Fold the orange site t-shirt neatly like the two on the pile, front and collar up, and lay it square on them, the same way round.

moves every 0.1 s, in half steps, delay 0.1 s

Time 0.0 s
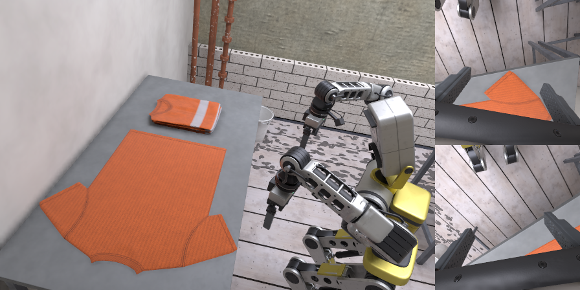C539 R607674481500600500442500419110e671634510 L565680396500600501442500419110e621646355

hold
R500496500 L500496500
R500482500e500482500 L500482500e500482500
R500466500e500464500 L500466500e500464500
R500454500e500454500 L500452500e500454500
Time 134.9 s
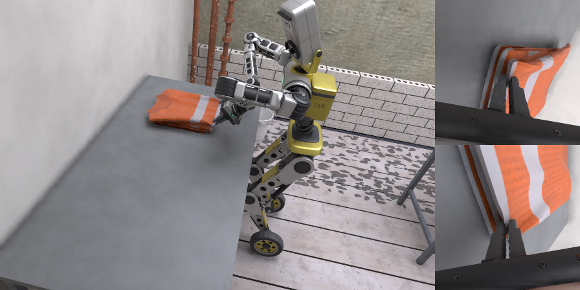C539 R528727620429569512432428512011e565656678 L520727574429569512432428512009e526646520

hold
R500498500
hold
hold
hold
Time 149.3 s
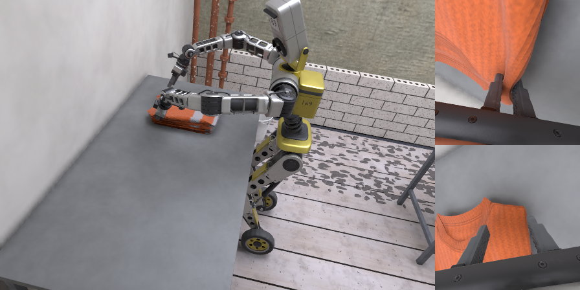C539 R456718642458590484519526595060e546654673 L448728578470586542482538409012e513657506

L500498507500500500494
L502498508500500500494
L502498508
L500498507
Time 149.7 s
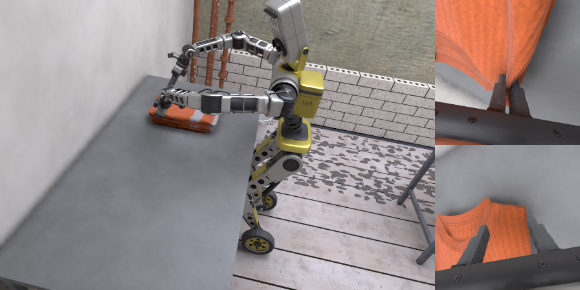C539 R456718642458590484519526595060e546654673 L449727580470586541482537409007e512657507

hold
hold
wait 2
L502500501513500498500e503508483
L501498503525500497500
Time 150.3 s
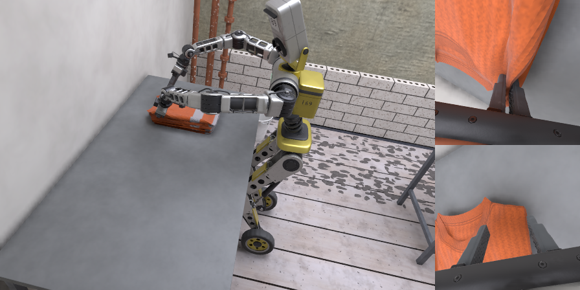C539 R456718642458590484519526595060e546654673 L449727580470586541482537409007e512657508

L501498503531500496500
L501498503530500493500
L501496503530500493500
L501496503531500496500
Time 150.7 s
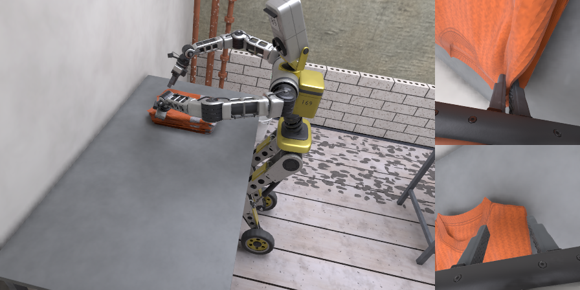C539 R456718642458590484519526595060e546654673 L449726581474577558484555418007e514663502

L499496502531500496500
L500496500529500494500
L501498503529500494500
L501500503529500494500
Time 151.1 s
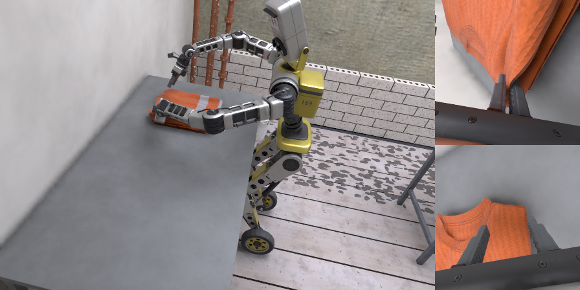C539 R456718642459590484519526595060e546654673 L449725581477564573486572432007e517673497

L501502503529500494500
L500502504529500494500
L501502506528500493500
L500502504526500495500
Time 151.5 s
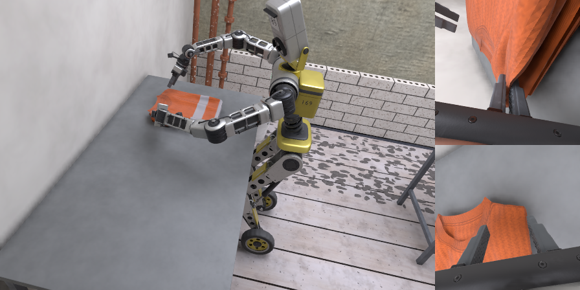C539 R456718642458590484519526595060e546654673 L449725582479548585490586449007e520683497

L501502503528500496500
L501502503526500495500
L502502501517500496500e510530511
hold
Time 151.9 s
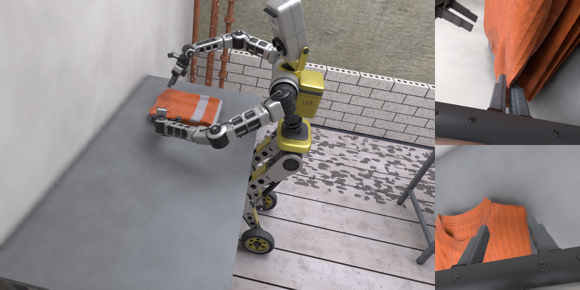C539 R456718642458590484519526595060e546654673 L449726582481531593493594467007e522691499

L500500500
hold
hold
hold
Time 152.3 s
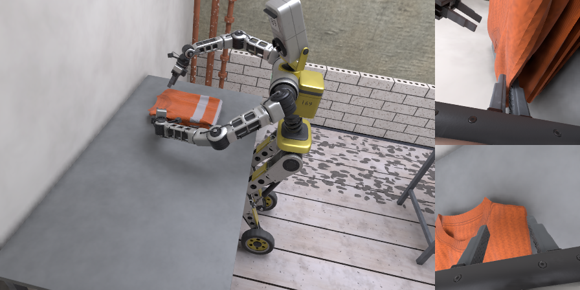C539 R456718642458590484519526595060e546654673 L449726582481529594494595469007e523693500

L501494503500500500514
L501488506500500500527
L501484506
L500490504500500500507
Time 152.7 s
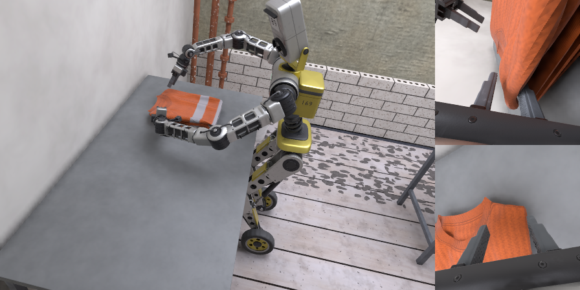C539 R456718643458589484519526595060e546654673 L449724583481529594494595470034e523692500

L500490504
L500492496
L496492457
L492488422498500499500
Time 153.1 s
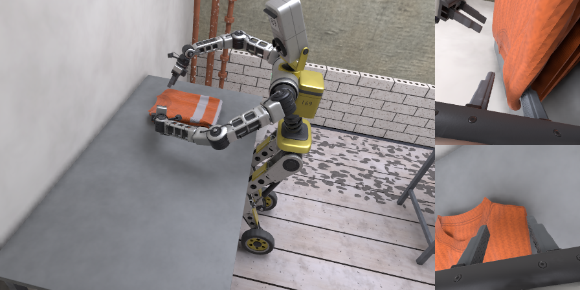C539 R456718643459590484519526595060e546654673 L449722582481529594493595470040e523692499

L498470426489500503500
L509452454479500504503
L513454480470502503500
L511468493467506501504
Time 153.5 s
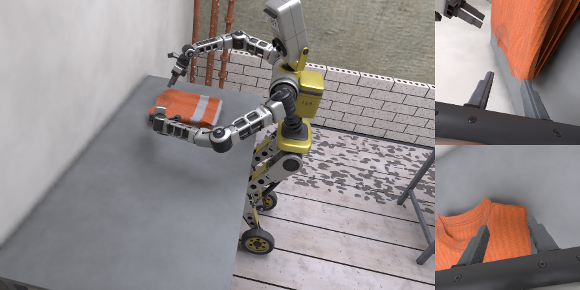C539 R456718642458590484519526595060e546654673 L450715569480538590492591460043e525686488

L512474500468508499500
L512476500468508499503
L513476498468508499500
L511474497468506499503
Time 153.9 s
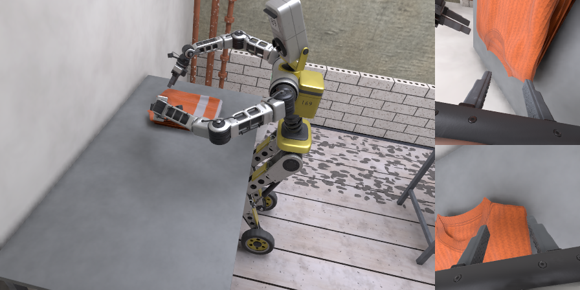C539 R456718643458590484519526595060e546654673 L452709569485559579489579440050e522674486

L511474497467506501500
L511474497467508501504
L513474498468508499500
L512472496468506499503e485450524
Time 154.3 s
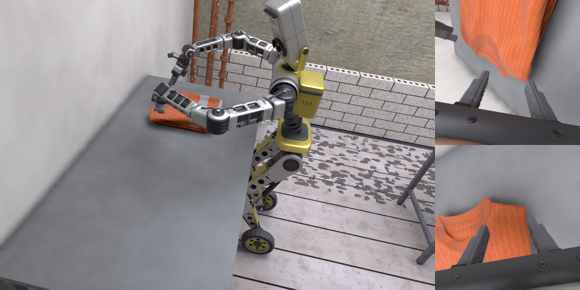C539 R456718642458590484519526595060e546654673 L455704568488576564486562423057e519664489

L512472496468506499500e489450526
L511474497469506500500e489454529
L506484499479504499500e495474520
L501492498
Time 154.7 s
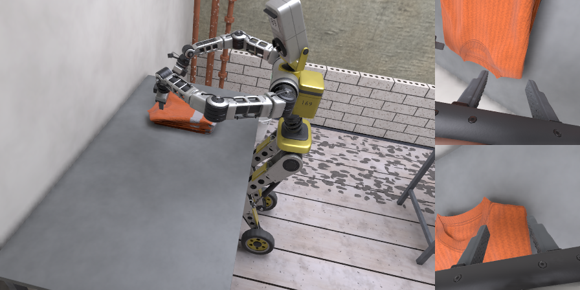C539 R456718643459590484519526595060e546654673 L457698567490589545482543412060e516654494

hold
hold
R503516502
R507530504498500499500
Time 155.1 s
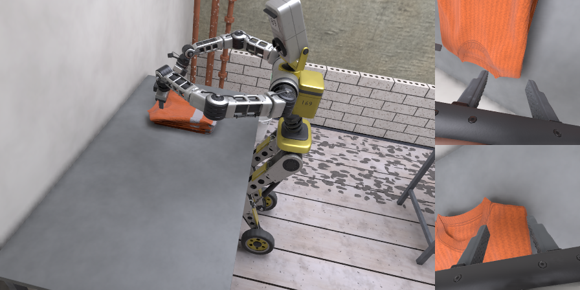C539 R456718643458589484519526595060e546654673 L457698567491589544482542411060e516653495

R509538505497500501500
R507536504497500501500
R506528501
R502518501
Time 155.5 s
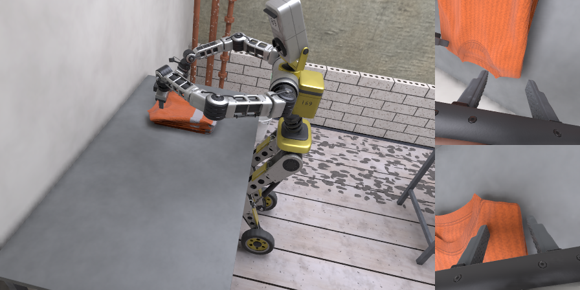C539 R458725643458589482519527594060e547657675 L457698567491589544482542411060e516653495

R500514500
R500514500
hold
hold
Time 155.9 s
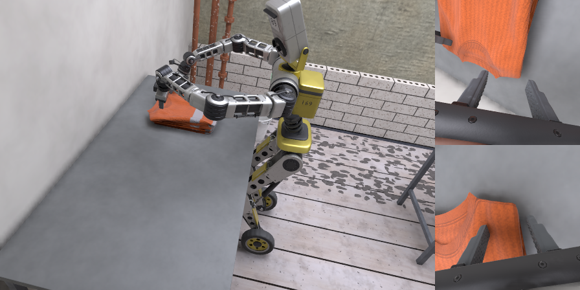C539 R458729643459589482519527594060e547659674 L457698567491589544482542411060e516653495

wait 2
R498500496500500500493
R497500493500500500485
R498498492
R500498493500500500490
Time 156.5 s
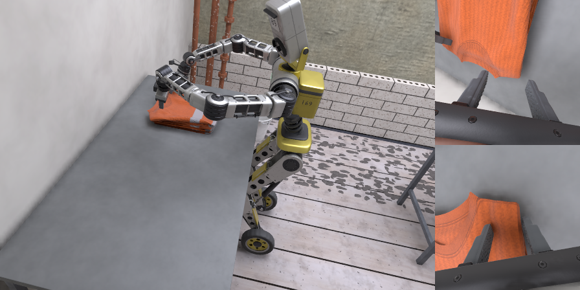C539 R458729643458589482519528594045e546659674 L457698567491589544482542411060e516653495

R498498492500500500490
R498498492500500500493
R498498492
R500498493500500500492
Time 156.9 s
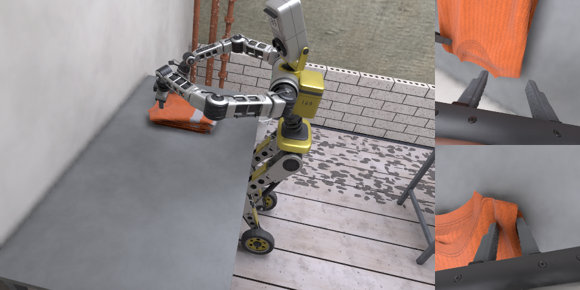C539 R457728641458589482519528594029e546659673 L457698567491589544482542411060e516653495

R498498492
R498498492500500500492
R498498492
R500500493500500500493
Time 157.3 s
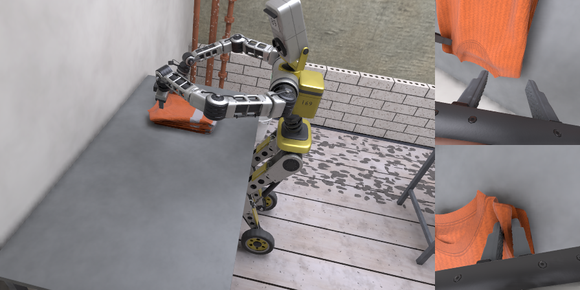C539 R457727639458589482519528594014e545659672 L457698567491589544482542411060e516653495

R500500493500500500493
R499500494500500500495
R499500497500500500495
hold
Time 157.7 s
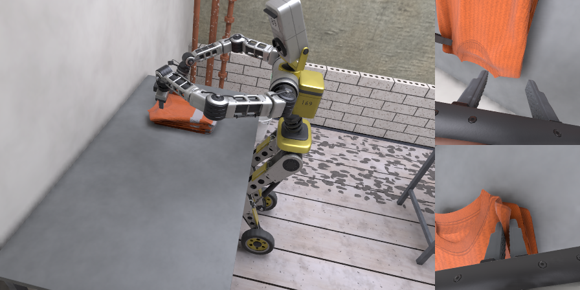C539 R457727638458589482519528594008e545658672 L457698567491589544482542411060e516653495

R500502500
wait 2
R498500499487500502500
R499498497474500505500
R498496499468500506500
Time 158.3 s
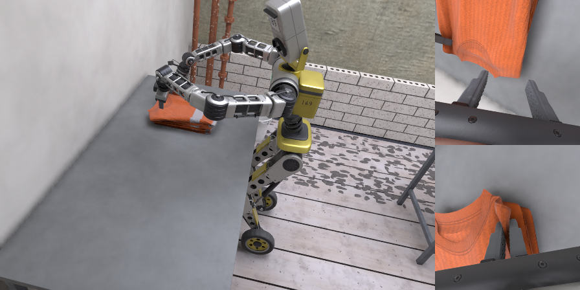C539 R457727637458588479519531593008e545659673 L457698567491589544482542411060e516653495

R499496497468500506500
R499496497467500508500 L500500500
R499496497467500508500
R498496499467500508500
